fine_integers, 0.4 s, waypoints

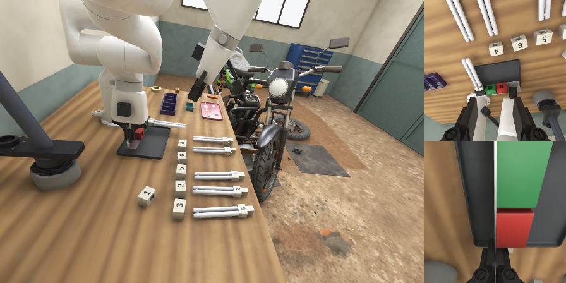R 157 138 62, -2 -17 -98, 100 -8 -1, 1. L 361 152 235, -32 9 -94, -27 -96 0, 46. Camera 317 -411 442, 17 81 -56, 98 -10 16
15681,13802,6164,22247,20462,-2051,69,36130,15196,23507,-30202,4187,5228,4601

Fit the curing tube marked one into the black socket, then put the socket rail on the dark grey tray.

15677,13853,4074,22156,20539,-1900,7,36316,15213,23566,-30181,4221,5285,4602
